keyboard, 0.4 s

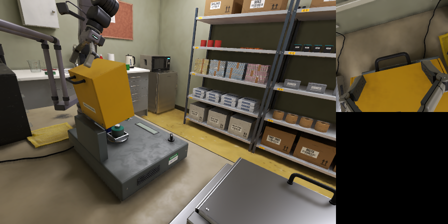R -258 62 498, -33 88 -35, -74 -1 67, 92. Camera 436, 2 36 93, 100 -6 0

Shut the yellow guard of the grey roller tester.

> a14 f39 s16 i1 l1
